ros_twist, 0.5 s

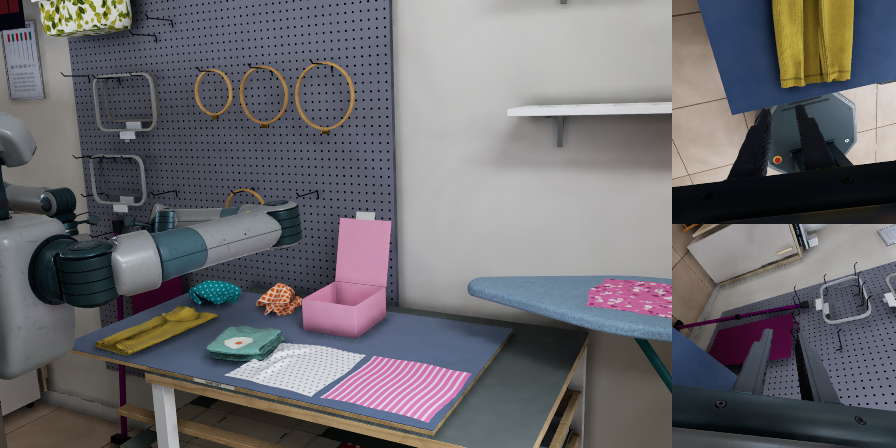R 599 146 282, 47 84 -25, 49 -2 87, 29. L 384 174 152, -1 -17 -99, -5 -98 17, 29. Base. Camera -768 -1228 657, 86 47 -20, 47 -88 -4

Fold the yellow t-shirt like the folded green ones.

right_twist: {linear: {x: -0.096, y: -0.087, z: -0.132}, angular: {x: -0.35, y: 0.84, z: -0.47}}
right_gripper: {position: 0.029}
left_twist: {linear: {x: 0.000, y: 0.000, z: 0.000}, angular: {x: 0.00, y: 0.00, z: 0.00}}
left_gripper: {position: 0.029}
cmd_vel: {linear: {x: 0.000, y: 0.000}, angular: {z: 0.000}}
